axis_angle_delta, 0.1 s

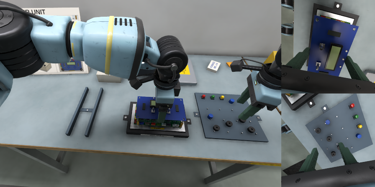R 468 -303 923, 0 1 -100, 96 -29 0, 56. L 476 -45 893, 0 -1 -100, 100 0 0, 93. Base. Head 4 50. Camera 196 5 1292, 64 5 -77, 7 -100 0

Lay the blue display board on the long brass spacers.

right position: 0.0 0.0 0.0
left position: 0.0 0.1 -0.6; rotation: -0.68 -0.08 0.73 0.5; gripper: 8.5
base: 0.0 0.0 0.0
